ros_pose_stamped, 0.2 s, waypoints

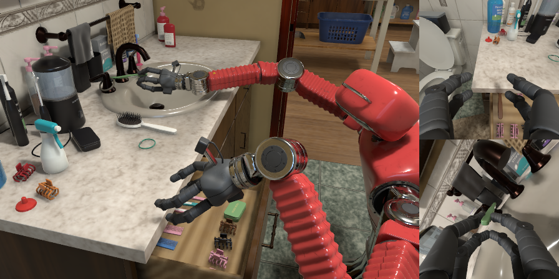R 1008 -231 902, 100 0 -4, -3 -61 -79, 6, tips 19 -13 147, 18 9 145, -18 5 145, -18 -4 145. L 629 420 937, 85 0 -53, 0 -100 0, 62, tips 18 39 147, 18 -39 147, -18 -39 147, -18 39 147. Camera 413 917 1392, 23 -82 -52, -96 -27 -1
right_pose: {position: {x: 1.0085, y: -0.2310, z: 0.9016}, orientation: {x: -0.647, y: 0.316, z: -0.622, w: 0.307}}
right_gripper: {position: 0.0059}
right_thumb: {thumb_x: 0.0186, thumb_y: -0.0128, thumb_z: 0.1468}
right_index: {index_x: 0.0184, index_y: 0.0092, index_z: 0.1451}
right_middle: {middle_x: -0.0184, middle_y: 0.0050, middle_z: 0.1450}
right_ring: {ring_x: -0.0184, ring_y: -0.0041, ring_z: 0.1450}
left_pose: {position: {x: 0.6287, y: 0.4197, z: 0.9370}, orientation: {x: -0.876, y: 0.001, z: -0.483, w: 0.000}}
left_gripper: {position: 0.0620}
left_thumb: {thumb_x: 0.0184, thumb_y: 0.0390, thumb_z: 0.1467}
left_index: {index_x: 0.0184, index_y: -0.0390, index_z: 0.1466}
left_middle: {middle_x: -0.0184, middle_y: -0.0390, middle_z: 0.1466}
left_ring: {ring_x: -0.0184, ring_y: 0.0389, ring_z: 0.1466}

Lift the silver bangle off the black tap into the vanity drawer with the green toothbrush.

right_pose: {position: {x: 1.0088, y: -0.2319, z: 0.9018}, orientation: {x: -0.670, y: 0.268, z: -0.637, w: 0.273}}
right_gripper: {position: 0.0000}
right_thumb: {thumb_x: 0.0186, thumb_y: 0.0211, thumb_z: 0.1250}
right_index: {index_x: 0.0184, index_y: -0.0308, index_z: 0.1181}
right_middle: {middle_x: -0.0184, middle_y: -0.0329, middle_z: 0.1151}
right_ring: {ring_x: -0.0184, ring_y: 0.0347, ring_z: 0.1141}
left_pose: {position: {x: 0.6287, y: 0.4201, z: 0.9372}, orientation: {x: -0.876, y: 0.001, z: -0.483, w: 0.000}}
left_gripper: {position: 0.0626}
left_thumb: {thumb_x: 0.0184, thumb_y: 0.0394, thumb_z: 0.1470}
left_index: {index_x: 0.0184, index_y: -0.0393, index_z: 0.1467}
left_middle: {middle_x: -0.0184, middle_y: -0.0393, middle_z: 0.1467}
left_ring: {ring_x: -0.0184, ring_y: 0.0393, ring_z: 0.1467}
